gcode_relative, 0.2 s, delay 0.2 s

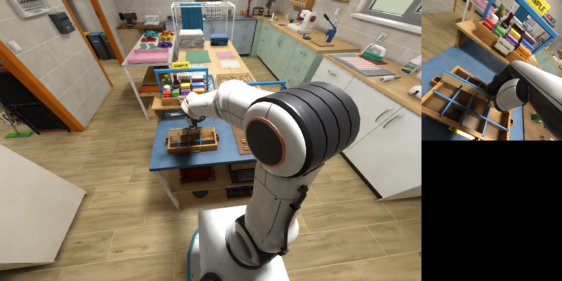R 610 184 107, 1 2 -100, 100 -1 1, 0, tips 18 57 176, 33 74 178, 8 78 178, -14 61 80, -31 60 73. Base. Camera 18 148 686, 64 -7 -76, -11 -99 0

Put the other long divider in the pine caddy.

G91 G1 X-0.7 Y-0.1 Z-0.9 A-1.9 B-2.4 C-2.6 S0.0
